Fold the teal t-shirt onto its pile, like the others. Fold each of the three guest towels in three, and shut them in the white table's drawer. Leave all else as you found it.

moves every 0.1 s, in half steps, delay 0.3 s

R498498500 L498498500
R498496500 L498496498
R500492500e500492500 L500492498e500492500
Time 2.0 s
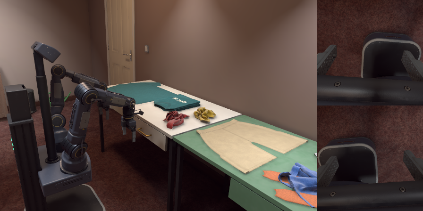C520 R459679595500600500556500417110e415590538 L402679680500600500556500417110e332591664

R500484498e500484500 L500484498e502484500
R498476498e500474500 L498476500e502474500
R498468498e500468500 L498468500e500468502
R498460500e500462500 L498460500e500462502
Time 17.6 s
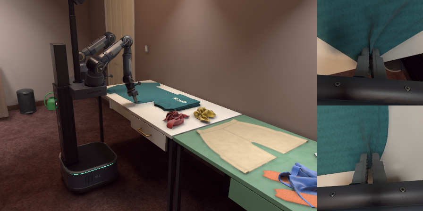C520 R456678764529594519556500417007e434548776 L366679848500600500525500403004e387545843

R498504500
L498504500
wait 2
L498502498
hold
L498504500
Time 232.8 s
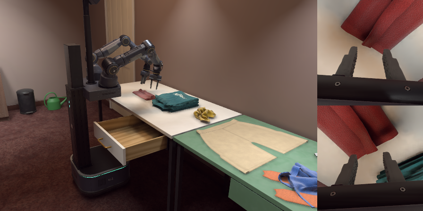C520 R493656799486597480599513493042e480555749 L464656847476597496462487408042e424549823

R492500496504530492500 L494500496504470492500
R490502496506532496500 L494502494502470492500
R490502496508532496503 L492502492502470492500
R492502494508530496503 L492502492500470492500
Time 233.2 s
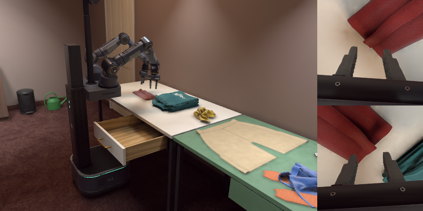C520 R492656799496598482597499474042e476549751 L463655846482598505481501402042e424544816

R490502494506530496503 L492504494500470492500
R490504496506530496500 L492506494500472492500
R490506496506528496500 L490504492502472492500
R488506494506526496500 L490506492502472494500
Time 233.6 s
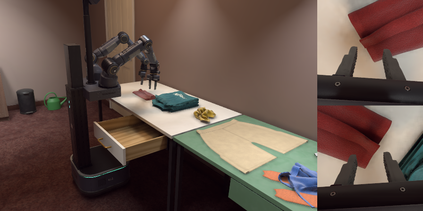C520 R490656798495599488586498449045e475546749 L462657845488599501507502400042e422542816

R488506494506526496500 L490508492500474494500
R490508494506526496500 L492508494500476494500
R490508494504526496500 L492508494502476494500
R490508494504524496500e498498500 L490508492502476494500
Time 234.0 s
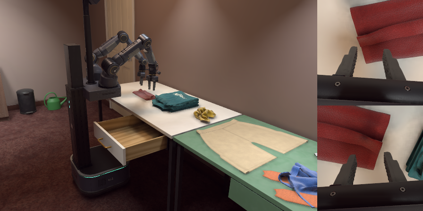C520 R488658797496600493575498434045e474544748 L461658844492600500525502403042e422541815

R490508494506522496500 L492508494502478492500
R492510494506520496500 L492508494500480494500
R492508496504518498500 L492508494500482496500
R494504496502512500500 L494504496500490496500
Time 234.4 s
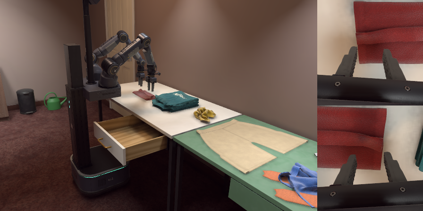C520 R486660796499600498559499419045e472541748 L459660842498600500544501410042e421540814

hold
L498498500500500500500
hold
R496500500 L498500498
